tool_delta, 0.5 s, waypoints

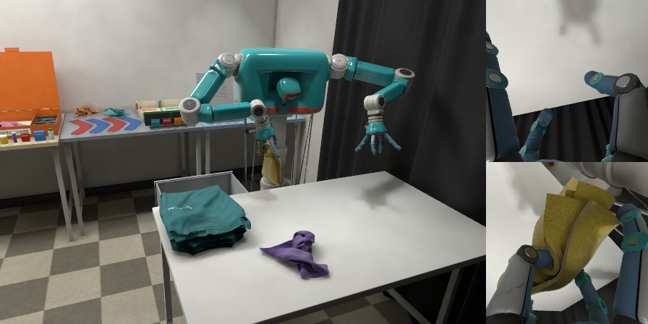R 144 586 1553, 33 94 13, 87 -35 34, 8, tips 0 -12 121, 75 0 122, 0 10 120, -82 0 119. L 610 548 1472, 12 94 -32, 64 17 75, 56, tips 0 35 123, 94 0 111, 0 -35 123, -93 0 112. Base. Camera 1615, 1 39 92, 100 -3 0

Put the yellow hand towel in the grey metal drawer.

R616347461486499501492t500518488i500500500m500475481r497500498 L500500500500500500501t500500500i503500497m500500500r497500497 B500500500
